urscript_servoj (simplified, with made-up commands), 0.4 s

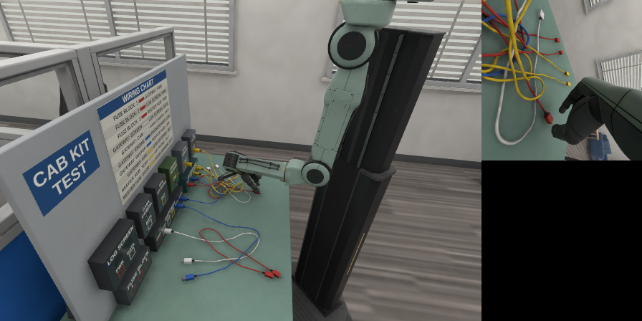R joints 58 -3 88 -46 -99 59, 106 -321 45, -42 35 -84, -63 -77 0, 16, tips 19 31 149, 20 81 150, 8 52 89, -13 48 80. Torso joints 832. Base. Camera 738 468 816, -47 -70 -53, -84 54 4
servoj([1.0049, -0.0587, 1.5367, -0.7950, -1.7320, 1.0249])
rq_move(219)
set_thumb([0.019, 0.031, 0.149])
set_index([0.020, 0.081, 0.150])
set_middle([0.008, 0.052, 0.089])
set_ring([-0.013, 0.048, 0.080])
set_torso([0.832])
set_base([0.000, 0.000, 0.0000])

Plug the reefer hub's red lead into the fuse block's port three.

servoj([1.0027, -0.0430, 1.4389, -0.7843, -1.6697, 1.0898])
rq_move(220)
set_thumb([0.020, 0.032, 0.149])
set_middle([0.008, 0.053, 0.089])
set_ring([-0.013, 0.049, 0.079])
set_base([0.000, 0.000, 0.0001])
